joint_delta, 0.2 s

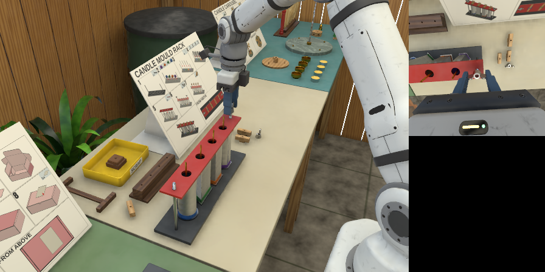R joints 33 37 89 0 54 -40, 552 -326 179, -1 0 -100, 11 -99 -1, 39. Torso joints 545. Base. Camera 150 509 686, 42 -72 -55, -86 -51 1

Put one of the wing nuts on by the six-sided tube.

R500510505500485500490 B500500500
